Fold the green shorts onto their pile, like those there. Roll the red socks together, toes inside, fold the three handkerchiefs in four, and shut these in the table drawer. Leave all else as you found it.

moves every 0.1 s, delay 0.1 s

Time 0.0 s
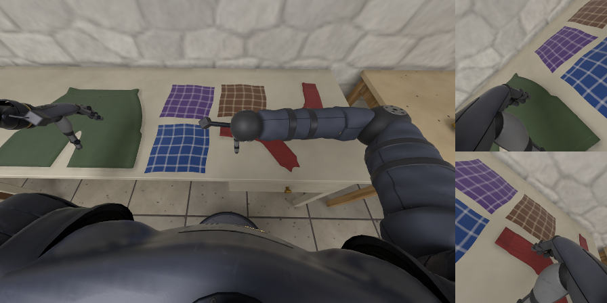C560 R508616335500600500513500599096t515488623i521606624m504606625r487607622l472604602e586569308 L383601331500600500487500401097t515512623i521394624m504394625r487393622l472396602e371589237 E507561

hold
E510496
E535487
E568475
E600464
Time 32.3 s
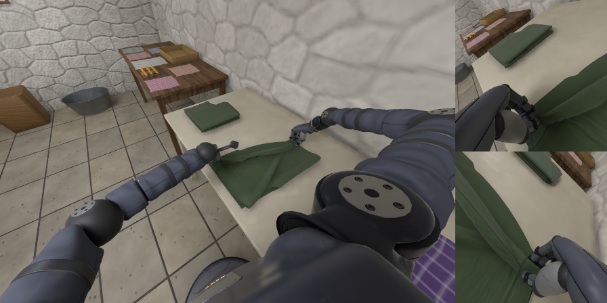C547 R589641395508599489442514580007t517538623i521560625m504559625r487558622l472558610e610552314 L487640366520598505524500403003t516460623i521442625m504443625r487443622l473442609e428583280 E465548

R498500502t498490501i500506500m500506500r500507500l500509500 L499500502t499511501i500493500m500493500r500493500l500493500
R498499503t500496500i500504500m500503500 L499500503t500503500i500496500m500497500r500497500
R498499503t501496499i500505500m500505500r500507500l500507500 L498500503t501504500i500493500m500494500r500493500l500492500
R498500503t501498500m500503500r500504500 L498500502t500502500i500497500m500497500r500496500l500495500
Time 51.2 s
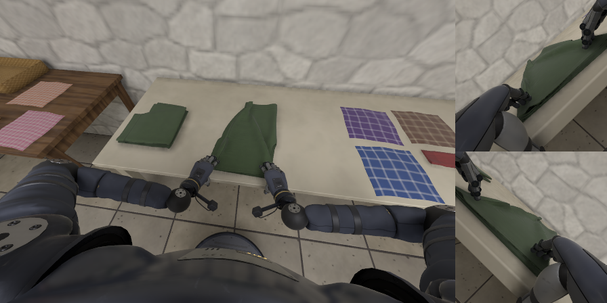C554 R536649322495590544489456589095t515492624i521601625m504601625r488602622l472601604e617590265 L481649330517590541464544418095t514508624i521398625m504399625r488398622l473401605e388589297 E508555

R500503500
hold
L500501500
hold
hold
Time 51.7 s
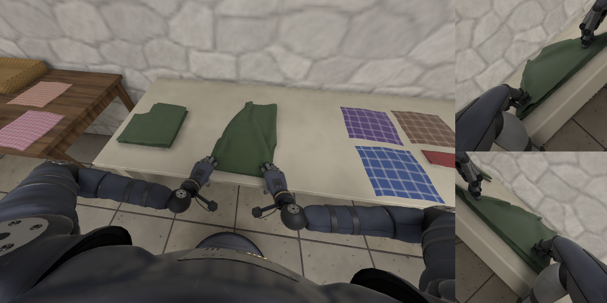C554 R536649322495590544489456589095t515492624i521602625m504602625r488602622l472601604e617590265 L481649330518590541464545418096t514508624i521398625m504398625r488398622l473401605e388589297 E508555

hold
R500501499500500500500t500501500i500498500r500496500l500498501 L500501499500500500500t501499500i500502500r500504500l499501501
R500501498501500500500t500507501i500495501m500497500r500494500l500495502e499500501 L500501498501500499500t501493501i500505501m500502500r500506500l500503501
R499501497502500500500t500503500m500496500r500498500l500498501e499501501 L501500497502500499500t500497500i500505500m500504500r500502500l500501501
R499500497502500501500t500506501i500495501m500497500r500496500l500497501 L500500496t500494501i500505501m500503500r500503500l500502501
R499500496502500501500t500516502i500489502m500494501r500496500l500498501 L500500496501500499500t500483502i500511502m500506501r500503500l500502501
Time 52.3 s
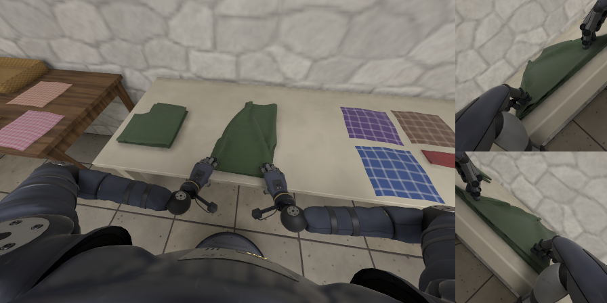C554 R536649321495588546490453588089t516496625i521599625m504600625r488598622l472598606e617591265 L481649329518588543465547419088t515503625i521401625m504400625r488402622l472403606e388590296 E508555

R499500496502500500500t499503499i500495500m500494500r500495500l500499501 L500500497502500499500t500497499i500506500m500506500r500504500l500501501
R499500497502500500500l500499501 L500500497502500500500i500504500l500502501
R499501497t500490498i500497499m500495500r500497500l501498501 L500501497502500500500t500510499i500503500m500505500r500504500l500503501
R499501497502500500500i500495500m500495500l501497501 L500501497502500499500t500507500i500505500m500505500l500503501
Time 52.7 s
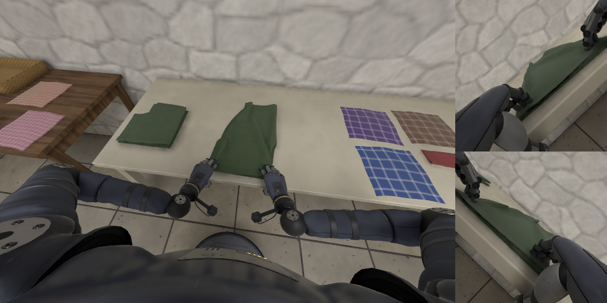C554 R536649320494587549490451586079t515501624i521595625m504595625r488593622l472595607e617592264 L481649328519587545465549420079t515499624i521405625m504405625r488407622l472405607e388591295 E508555

R499500497502500500500t500507501i500497501m500498501r500497500l500496501 L500500497502500499500t500490500m500502500r500504500l500503501
R499500497502500500500t501522500i500492501m500496500 L500500496502500499500t500498500i500503500m500503500l500502501e501500501
R498500497502500500500t500507500i500495500m500495500r500495500l500496501 L501500496t500492499i500506500m500505500r500504500l500504501
R499499497502500500500t500501500i500497500 L501499498502500499500t500499499
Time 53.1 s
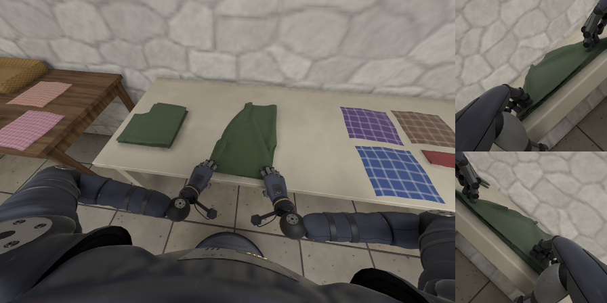C554 R535649319494585552490448585067t516510625i521591626m504592625r488590622l472591608e616593263 L482649327521585548466552422075t515497625i521408625m504408625r488411622l472409609e388592295 E508555

R499499497502500501500t499496500i500496500m500495500r500495500l500495501 L500499497502500499500t500494499i500506500m500505500r500504500l500504500
R499500497502500501500t500498500i500496500m500495500r500496500 L500500497502500499500t500496500i500506500m500505500r499504500
R499500497502500500500t500498500i500492500m500495500r500495500l500496500 L500500497t500495500i500506500m500505500r499505500l500504500
R499499497502500500500i500496500m500495500l500497500 L500500497502500500500t500495500i500506500m500505500
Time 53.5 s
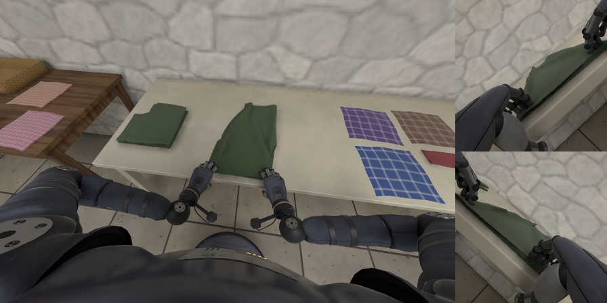C554 R535649318494584555491445583066t515506625i520588625m504588625r488584622l472585609e616594262 L482649326522583550467555423063t515491624i521414625m504413625r487416622l472414609e388593294 E508555

R499499497502500500500t500498500i501496500m500495500r500495500l500496500 L500499496502500500500t500495500i500506500m500505500r500505500l500505500
R499499497502500500500i501496500m500495500 L500499496502500499500t500495500i500505500m500505500l500503500
R499499497502500500500t500498500i500495500m500495500r500495500l500495500 L500499497502500499500t500496500i500505500m500505500r500505500l500505500
R499499497502500501500i500495500m500495500l500497500 L500500497502500499500t500496500i500505500m500505500l500503500
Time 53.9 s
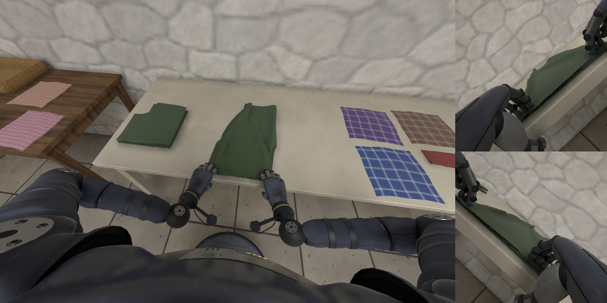C554 R534648317494582557490443581063t515505625i521583626m504583626r488579622l472581609e616595261 L482648324523582553468558425052t515485624i521419625m504418625r487421622l472419609e388594293 E508555

R499500497502500501500t500498500i500495500m500495500r500495500l500495500 L500500497502500499500t500496500i500505500m500505500r500505500l500505500
R499500497502500500500i500495500m500494500l500497500 L500499497502500499500t500496500i500505500m500505500l500503500
R498499497502500500500t500498500i500495500m500494500r500495500l500495500 L500499497t500496500i500505500m500506500r500505500l500505500
R499499497502500500500i500494500m501494500 L500499497502500499500t500496500i500505500m500506500
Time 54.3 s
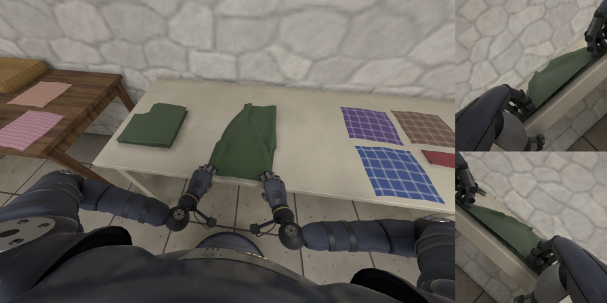C554 R534648316493580560491440579060t515503625i521578626m503578626r488574622l472575609e615596260 L482648323524580555468560427043t515481624i521423625m504423626r487427622l472425609e388595292 E508555

R499499497502500500500t500498500i500494500m501494500 L500499497i500505500m500506499
Rt500499500i500497500m500497500r500498500l500499500 Lt500499500i500502500m500502499r500503500l500502500
Rt501510500i500495499m500496498r500497500l500498500 Lt501490498i500506499m500504499r500503500l500503500
Rt500501500i500496500m500496499r499500500l501500500 Lt500498500i500503500r500500499l500499500
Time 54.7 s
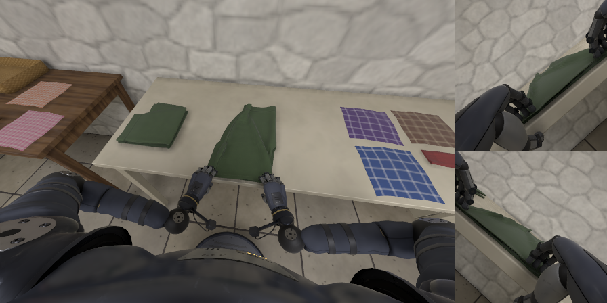C554 R534647315493578562491438578057t515501625i521573626m504574626r488570622l472572609e615597260 L482647322524579557469562428036t515478624i521427626m504427625r487431622l472428609e388595292 E508555

Rt500507500i500497500r500501500l500501500 Lt500493499i500506499r500502500l500502500
Rt500510499r500501500l500501500 Lt499503501i500501500m501500500r500499500l500499500
Rt500509499 L500501499t500494499i500505499m500503499r500503500l500503500
Rt500512499 L500501499500500500500t500504501i500502500m500502500r500498500l500498500
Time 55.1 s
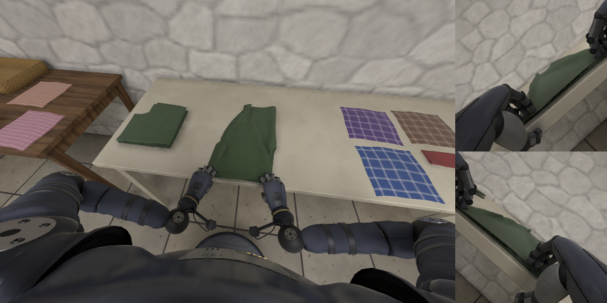C554 R534647315493578562491438578045t515513625i521572626m504572626r487570622l472572609e615597260 L482647322525579557469562428030t515473624i521428625m504428625r487431622l472429609e388595292 E508555

Rt500510499i500492499m500496499r500494500l500494500 Lm500503500
Rt502522496i499485497m500491498r500493500l500493500
Rt500501500i500498499m500499499r500501500l500501500
Rt500508499i500492498m500496499r500496500l500497500 Li500503500m500503500
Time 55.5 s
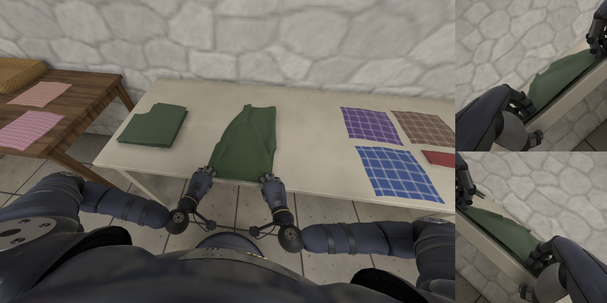C554 R534647315493578562491438578023t516530622i521567625m504568625r487565622l472567609e615597260 L482647322525578557469562428032t515475624i521429626m504428626r487430622l472428609e388596292 E508555

Rt499493502i500503500m500502500r500506500l500505500
Ri500503500r500504500 Lm500504499
Rt500495501r500506499 Li500503499
Rr500501500
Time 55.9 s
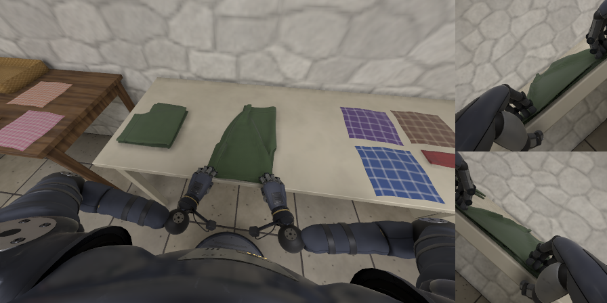C554 R533647315493578562491438578031t515524624i521571625m504571625r487570622l472572609e615597260 L482647322525578557469562428032t515476625i521429626m504429626r487430622l472428609e388596292 E508555

R500499500t500497500i500503500m500502500r500502500l500503500 L500499500t500503500i500500499m500501499r500498500l500497500
R500495500 L499496500
R501493501499500500500t500494500i500506500m500506500r500505500l500505500 L499493501499500501500t500506500i500495500m500496500r500495500l500495500
R501492502498500500500i500503500m500504500 L500492502498500501500m500495500
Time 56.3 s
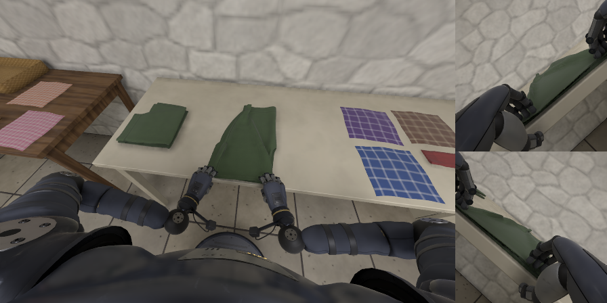C554 R533646314493579561491438578037t515522624i521574625m504573625r487573622l472575609e616596260 L482646322524579557469562428034t515478625i521429625m504430625r487428622l472425609e388595292 E508555

R501494503497500500500t500494500i500505500m500505500r500506500l500506500e503493505 L500494503498500501500t500506500i500492500m500492500r500493500l501494500
R502496504497500500500i500503500 L500496504498500501500i500495500
R502498504497500500500t500494500i500505500m500505500r500506500l500506500 L500498505497500501500t500506500i500494500m500493500r500494500l500494500
R501499504497500499500 L500499504497500501500
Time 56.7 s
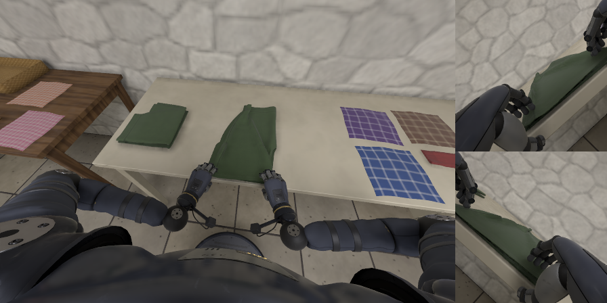C554 R534644316493581558491442581049t515515624i521579625m504579625r487579622l472581610e617593261 L482644323523581554468559426049t515485625i521421625m504421625r487420622l473418609e387593293 E508555

R501500504498500499500t500493500i500506500m500506500r500506500l501503500 L500500504498500501500t500506500i500494500m500494500r500494500l500494500
R501501504498500500500t500495500l501502500 L500501504498500501500t500505500
R502502504497500500500t500494500i500506500m500506500r500506500l501503500 L499501504497500501500t500506500i500494500m500494500r500494500l501498500
R501501504497500500500 L499501504497500501500l500499500
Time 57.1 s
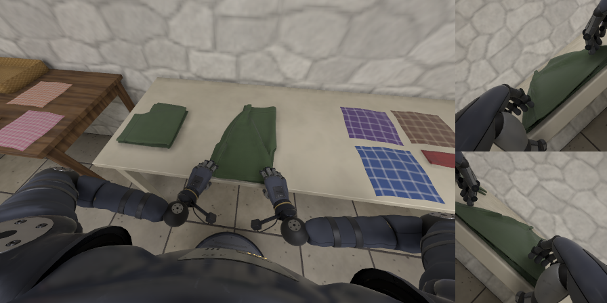C554 R535644317493583555490445583062t515508624i521585625m504585625r487586622l473586609e617592262 L482644325522583551467555424062t515491625i521415625m504415625r487414622l472412609e387592294 E508555

R501500503497500500500t500494500i500506500m500506500r500506500l500505499 L500501504497500501500t500506500i500494500m500494500r500494500l500495499
R501500503497500499500i500504500l499505498 L500501504497500501500l500495498
R502501504498500499500t500494500i500505500m500506500r500505500l499507497 L500500504498500501500t500506500i500494500m500494500r500494500l500494498e501495506
R501501504498500500500 L499500504498500501500
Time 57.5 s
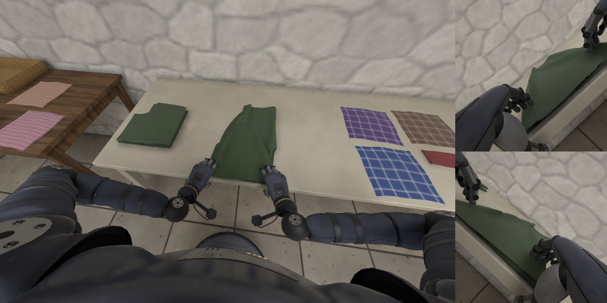C554 R535645318494586551490448585074t515503624i521591625m504591625r487592622l473591609e617591263 L482645326521586547466552421074t515497625i521409625m504409625r487408622l473409608e387591294 E508555

R501501504497500500500t500494500i500505500m500505500r500505500l500507497 L499501504497500501500t500506500i500495500m500495500r501495500l499493497
R502501504497500500500l499506497 L500502504497500501500
R502503504497500500500t500495500i500506500m500505500r500506500l499506497 L500503503498500501500t500505500i500495500m500495500r500495500l500494497
R501505503497500499500l499506497 L500505503498500501500
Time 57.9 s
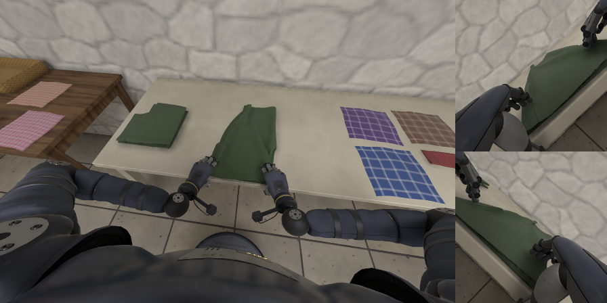C554 R536645320494588547490452587087t515495624i521598625m504597625r487598622l473595607e618590264 L481645328519588544465548419088t515505625i521402625m504403625r488402622l472403606e387589296 E508555

R501506502 L500506503498500501500
R500508501499500500500 L500508502l499498499
R500508500 L500508500
R500507500 L500506499
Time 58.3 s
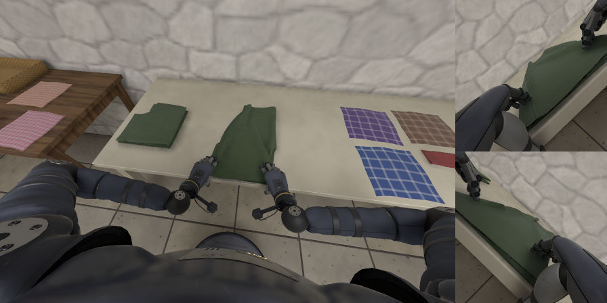C554 R536648321495589545490455589093t515493624i521601625m504600625r487602622l473597606e617590264 L481648329518589542465546418093t515507625i521399625m504400625r487399622l473401605e388590296 E508555

R500504499t500503500i500498500m500499500r500493500l500499501 L500504499t500499500i500502500m500501500r500506499l500503501
R499502498501500500500t501509502i500495501m500497500 L500502498501500500500t500492502i499506502m500503501
R499501498501500500500t500502500i500498500m501499500 L500501498t500498500i500502500m500501500r500503500
R499501497501500500500t500510501i500493501m501496500r500497500l500499501e499500502 L500501497501500499500t500490502i500508502m500504501r500502500l499499500
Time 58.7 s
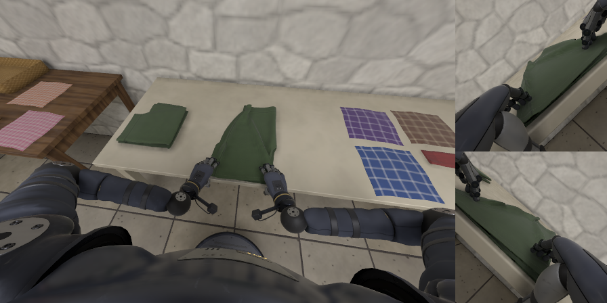C554 R536650321494588546490453588087t515498625i521600625m503600625r487597622l473596606e617591264 L481650329518588543465547419089t515503626i521400626m504400625r487404621l473407608e388590296 E508555

R499501496501500500500t500499499i500497500r500499500l499500500 L500501497501500499500t500502499i500503500m500503500r500500501l499497499
R499500497501500500500t500504501i500495501r500497500l500498501 L500500497501500500500t500501499i500505500m500505500r501500500
R500501497501500500500t500513500i500490501m500494500r500497500l500499501 L500501497501500500500r500501500l500499500
R500501497501500500500t500499499i500499500m500499500 L500500497501500499500t500499499i500505500m500505500l500501500
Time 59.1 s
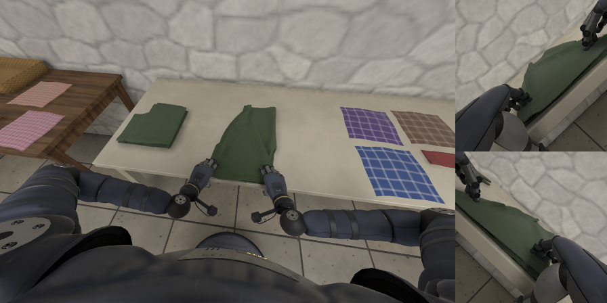C554 R536649320494587548490452587081t515502626i521597626m504598625r487594622l473594608e617592264 L481650328519587545465549420085t515502625i521403625m503403625r488405622l472404607e388591295 E508555

R500501497501500500500t500505500i500495501m500497501r500498500 L500500497501500499500t500498499i500506500m501505500r500503500l500502501
R499500497501500500500t501518499i499486501m500492501r500496500l500498501 L500500497501500500500t500497500m501505500r500503500
R499500497502500500500t501522499i499485501m500491500 L500500497502500500500t500496500i500506500m500505500r500504500l500503501
R499501497t500491499i500503500m500498500r500498500 L500500497t500498500i500503500m500501500r500505500l500504502
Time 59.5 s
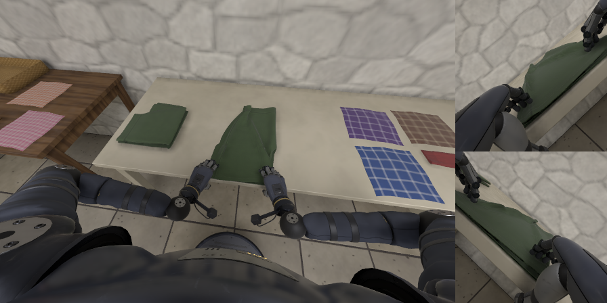C554 R535649319494586550490449586065t516513626i521592626m504593626r487591622l472593608e616593263 L481649327520586547466551421078t515499624i521407625m504407625r488408622l472406608e388592294 E508555

R500501499501500500500i501506499m500495500r500498500l500497501 L500500498501500499500t500488500i500507501m500503500l500504501
R500501499501500500500t499499499i501500500m500498500r500497500 L501500498501500499500t500498500i500505500m500503500l500502501
R499500498501500500500t500512499i500494500m500497500 L500500498501500500500t500496500i500506500m500505500r500503500l500502500
R499500497501500501500t500499500i500498500m500497500r500497500l500498500 L500500497501500500500m500505500
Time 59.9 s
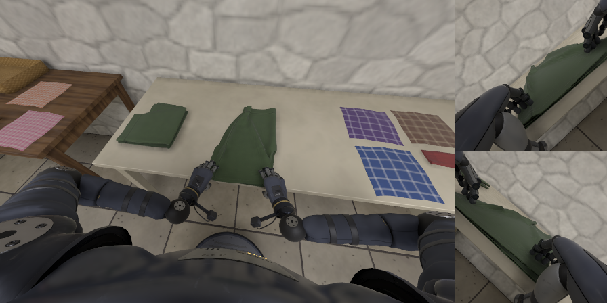C554 R535649318494585552490447584069t515509625i521594626m504591626r487588622l473589609e616593262 L482649326521585548467553422068t515493625i521411625m504409625r488412622l472411609e388593294 E508555

R499499497502500501500t500499500i500492500m500495500r500496500l500496500 L500500497502500499500t500497500i500506500m500505500r500504500l500503500
R499499498i500491500m500495500r500496500 L500500497t500497500m500505500
R499499498501500500500i500490500m500495500r500495500l500497500 L500500497501500500500t500496500i500506500m500505500r500504500l500504500
R499500498501500500500t500502500i500497500m500495500 L500499497501500500500m500505500
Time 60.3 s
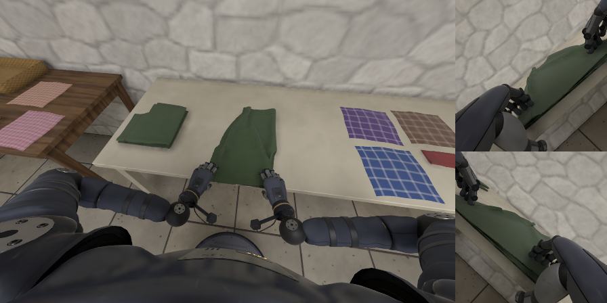C554 R535649317494584554491445583061t515511625i521586626m504587626r487584622l473585609e616594262 L482649325522584550467555423061t515490625i521415625m504414625r488417622l472414609e388594293 E508555

R499500497502500500500t500503500i500497500m500495500r500496500l500497500 L500499497501500499500t500496500i500506500m500505500r500504500l500504500
R499500497t500503500i500496500m500495500l500497500 L500500498501500499500m500505500
R499500498501500500500t500503500m500495500r500496500l500496500 L500500498502500500500t500496500i500505500m500505500r500504500l500504500
R499499498501500500500t500504500m500494500 L500500498i500505500m500505500
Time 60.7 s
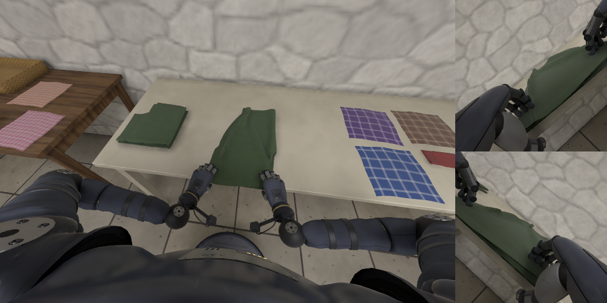C554 R534648316494582556491443582055t515514625i521583626m504583626r487580622l473581609e616595261 L482648324522582552468557424053t515486625i521419625m504418626r488421622l472419609e388594292 E508555

R499499497502500500500i500496500m500494500r500495500l500496500 L501499497501500499500t500496500i500505500m500505500r500504500l500504500
R499499497t500504499i500496499m500494499 L501499497501500499500i500505500m500506500
R499500498501500500500t500504499i500495499m500494499r500495500l500496500 L500500497501500499500t500496500i500505500m500506500r500504500l500504500
R499499498502500501500t500504500i500495500m500494499 L500500497502500500500t500496500i500505500m500506499e501500502
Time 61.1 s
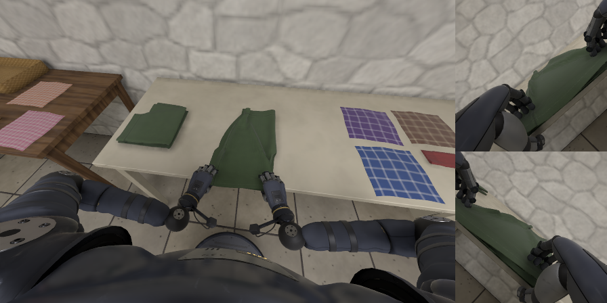C554 R534648315494581558491442581045t515518624i521579625m504578626r487575622l473577609e615596261 L482648323523581554468559425044t515482625i521423625m504422626r488425622l472423609e388595292 E508555

R499499497t500503500i500495500m500494499r500496500l500496500 L500499498502500500500t500496500i500505500m500507499r500504500l500504500
R500500497501500500500t500503500i500495500m500495500 L500499498t500496500i500505500
R500500498t500503500i500495500m500495500 L500500498501500499500t500495499m500502499r500504500l500503500
R500500499t500501500i500499500m500499500r500497500l500498500 Lt501481495i500510498m501506498r500504500l500503500
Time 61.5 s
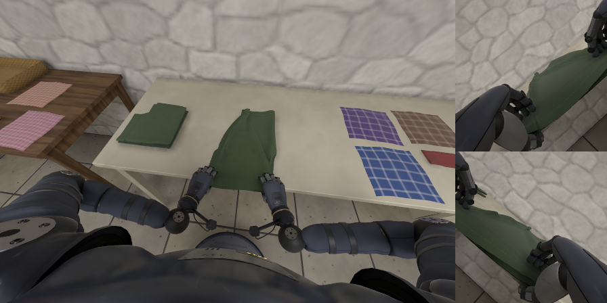C554 R533647314493580560491440579037t515522624i521574625m504574626r487571622l472573609e615596260 L482647322524580556468560427035t515477625i521427626m504427626r488430622l472428609e388595292 E508555

R500500499500500500500t501515497i500492499m500495499r500496500l500497500 Lt503472491i499516496m501509498l500503500
Rt502527492i500485496m500491497l500497500 Lt502480493i499513496r500502500l501503500
Rt502527491i500484496m500490497r500497500l500497500 Lt501494498i500509498r500503500l501504500
Rt501512496i500489497m500493498r500496500l500496500 Lt499502501i500504500m500502500r500503500
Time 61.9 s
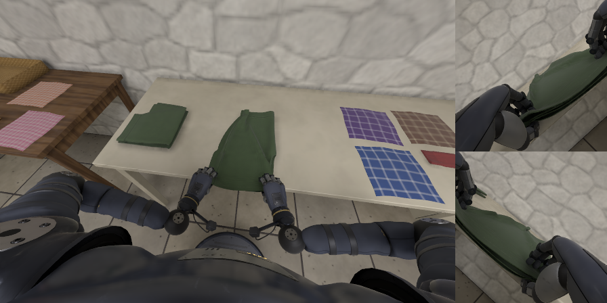C554 R533647314493579560491439579013t516539620i521566624m504569624r487567622l472570609e615596260 L482647321524579556469561427011t517459620i521434624m504433624r488433622l472431609e388596292 E508555

Rt500501500i499495499m500496500r500496500l500496500 Lt499508504i500500501m500500501
R500502502500500500500t499495502i500498500m500498500l500497500 L499502501t499507503i500501501m500501501r500502500l500502500
R500502501501500500500t499493503i500499501m500498501r500497500l500498500 L499502500500500500500r500502500l500502500
R500502499501500500500l500498500 L500501499t500497499i500504499m500503499r500503500l500503500
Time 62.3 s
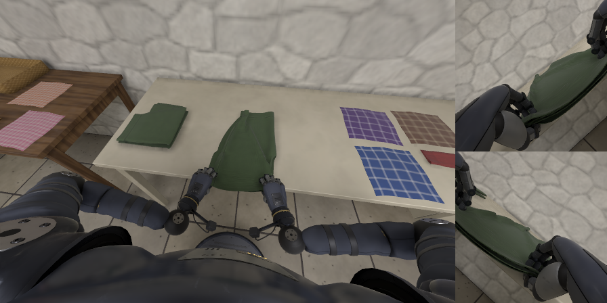C554 R533647314493579561491439578012t516539621i521564624m504566624r487564622l472565609e615597260 L482647321525579556469562428017t516465623i521434625m504433625r488437622l473435609e388596292 E508555

R499501498501500500500t499498501i500498500m500498500r500497500 L500501499501500500500t500495499i500505499m500504499
R499501498501500500500t500502499i500496499m500497499l500498500 L500500498t500494499i500506499
R499500498501500500500t500504499m500496499r500497499 L500500498501500500500t500495499
R499500498501500501500t500505499i500495499 L500500497501500500500t500495498i499507498m500504499r500501500l500501500
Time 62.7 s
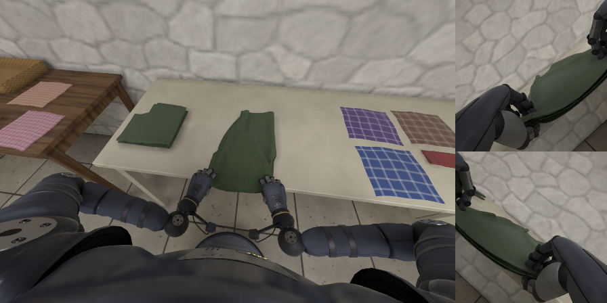C554 R533647313493578563491437577014t516536622i521564625m504566625r487562622l472563609e615597259 L482646320525578558469563429011t516461622i521436625m504435625r488439622l473437609e388596291 E508555

R499499497501500501500t500505499m500496499 L500499497501500499500t500494498i499507498m500505499r500502500l500502500
R499498497501500500500t500505499i500495499r500498500l500499500 L500499498501500499500t500494498i500507498
R499497498t500505498i499494499m501496499r500498500l500498500 L500498498t501494498i500507498m500504499
R499497499t501506498m501496499r500498500 L501497498t501493498i500507498m500504499l500501500
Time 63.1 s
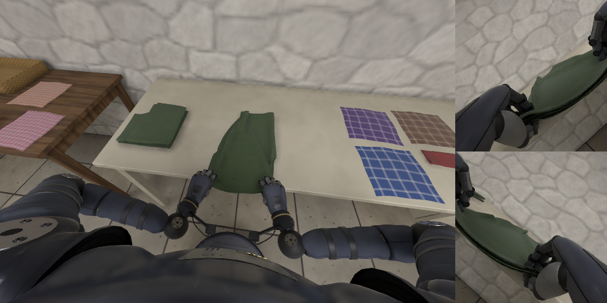C554 R533646312493577564491436576006t516541622i521561624m504563624r487560622l472562609e615598259 L482646320526576559470564430005t516457621i521439624m504437625r488441622l473439609e388597290 E508555

R499496500t501507497i500494498m500496499r500498500l500498500e500498504 L501496499t501492497i499508498m500505499r500501500
R499496500t501506498r500498500 L501496499t501491497i499508498l500501500
Rm500498500 L500498500t500496498i500507498r500502500l500501500
Lt500495498l500502500
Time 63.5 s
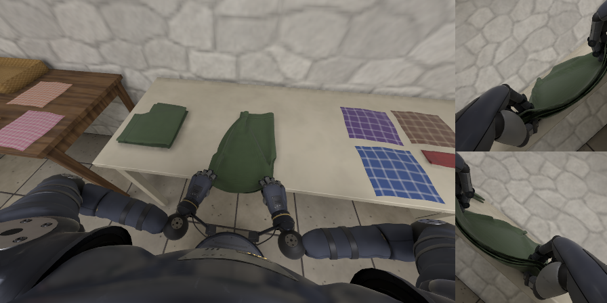C554 R532644312493577564491436576002t516542621i521560624m504560624r487558622l472560609e615597259 L483644319526577559470564430002t516456621i520439625m504439625r488442622l473440609e388596290 E508555

Ri499494499r500499500l500499500 Li500507498
Rm500498499
Rt500506498r500499500
Rt501507498i500494498m500497499r500498500l501499500
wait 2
R500498500i500493498l500499500 L500497500
R500486502498500500500t501508497 L500485502499500501500
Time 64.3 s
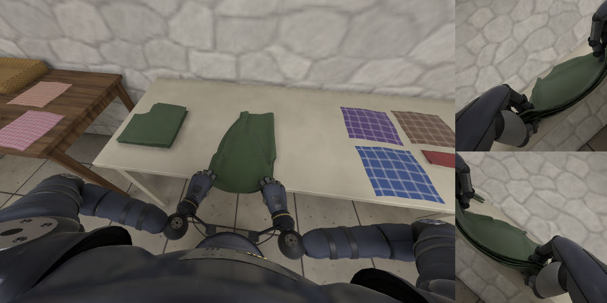C554 R532644312493577564491436576002t516542622i521559625m504559624r487556622l473558609e615597259 L482644319526577559470564430003t516457621i521440625m504439625r488443622l473442609e388596290 E508555

R501473505496500500500m500497499 L500473505497500502500e495487507
R501467508496500499500 L501467508496500502500e495484510
R502467510496500499500r500499500 L502467510495500502500e496484510
R502468514495500499500 L502469514495500502500e497483512
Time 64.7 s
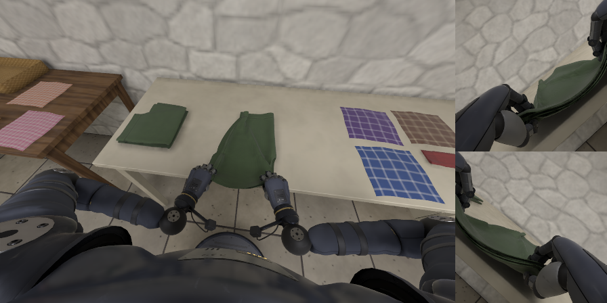C554 R533633314493580560491440579002t516542622i521559625m504558624r487556622l473557609e618591262 L483633322524580555468560427002t516457621i521440625m504439625r488443622l473442609e386590294 E508555

R502470517494499499500 L502470517495501502500e498480513
R502473520494499499500 L503472520495501502500e499479514
R503475523494499500500 L503474522494501502500
R504477525494500500500l500499500 L504477525494501503500
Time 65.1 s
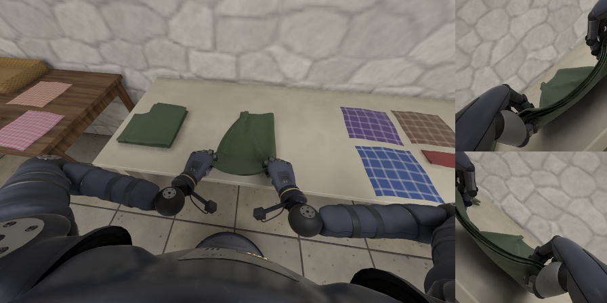C554 R534621322493585553489447584002t516542622i521559625m504558624r487555622l473557609e620582268 L484621329521585549466553422002t516457621i521440625m504440625r488443622l473442609e385581300 E508555

R504479527493500499500e502476516 L504479527494500503500t501492498i500508498m500504499
R504482529493499498500e501475516 L504482529494501503500t501494498i500507498
R504485531493499499500t501510496i499492497m500497499e500477514 L504485531494501503500t501490496i499509497m500505498r500501500
R504487532493499499500t501514495i499490497m500496499e499479513 L504487532493501503500t500490496i499509497r500502500l500501500
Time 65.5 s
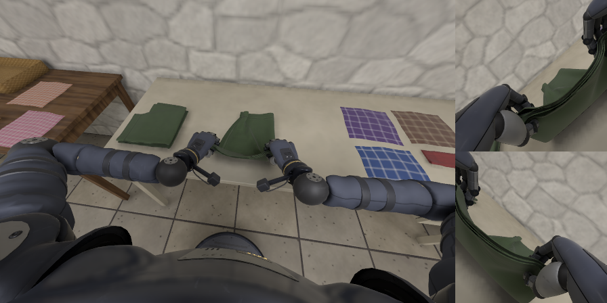C554 R536613334494590543487456589002t516542622i521559625m504558624r487555622l473556609e621572274 L486612341518590540462544418002t516457622i521440625m504440625r488443622l473442609e387572306 E508555

R504488532493499499500t502517493i499488496m500495498e497482513 L505488532493501503500t501487495i499511496m500505498
R504490533493499499500t502520491i499486495m501493498r500499500e496483513 L505490532494501502500t502484493i500513496m501506498
R504492533493498499500t503523488i499483493m501492497r500498500l500499500e494485513 L505492533494501502500t502481491i500514495m501507497
R504494533493498499500t503527486i499481492m501491496e494485513 L504494534494501503500t502478489i499517494m501508497l500501500
